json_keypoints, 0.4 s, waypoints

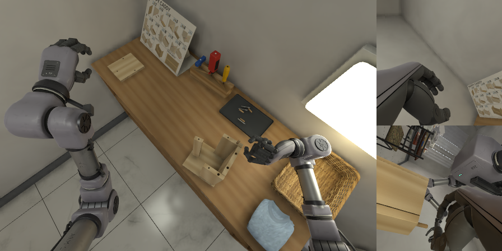R 393 -197 1076, 54 84 -8, -79 54 28, 8, tips 15 30 108, 22 62 110, 5 44 74, -11 40 66, -27 37 59. L 581 294 1250, 74 4 -67, -67 9 -73, 36, tips 15 -21 124, 23 -73 125, 5 -72 125, -13 -73 122, -33 -73 109. Base. Head 0 66. Camera 219 0 1608, 41 0 -91, 0 -100 0
{"right": {"points": [328.3, -298.1, 1086.5, 403.8, -204.8, 1072.4, 381.6, -189.8, 1080.4], "thumb": [15.4, 30.2, 108.4], "index": [22.3, 62.4, 109.7], "middle": [5.0, 43.8, 74.4], "ring": [-11.3, 40.3, 65.9], "little": [-27.0, 37.4, 59.2]}, "left": {"points": [492.1, 288.5, 1330.7, 561.9, 296.2, 1229.4, 599.8, 291.1, 1270.8], "thumb": [15.2, -21.3, 124.0], "index": [22.8, -72.6, 125.2], "middle": [5.0, -72.4, 125.3], "ring": [-13.1, -73.1, 121.6], "little": [-33.5, -72.9, 109.3]}, "base": [0.0, 0.0, 0.000], "head": [0.000, 1.150]}

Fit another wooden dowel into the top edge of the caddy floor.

{"right": {"points": [318.3, -313.6, 1137.2, 394.0, -220.4, 1123.4, 371.3, -205.2, 1131.4], "thumb": [15.5, 30.2, 108.4], "index": [22.6, 62.5, 109.7], "middle": [5.0, 43.9, 73.7], "ring": [-11.5, 40.3, 65.6], "little": [-27.3, 37.4, 59.3]}, "left": {"points": [492.2, 288.4, 1331.2, 562.0, 296.3, 1229.9, 600.0, 291.1, 1271.3], "thumb": [14.7, -20.5, 124.8], "index": [23.1, -72.5, 124.7], "middle": [5.0, -72.9, 125.5], "ring": [-13.3, -73.1, 121.6], "little": [-33.8, -73.0, 109.3]}}
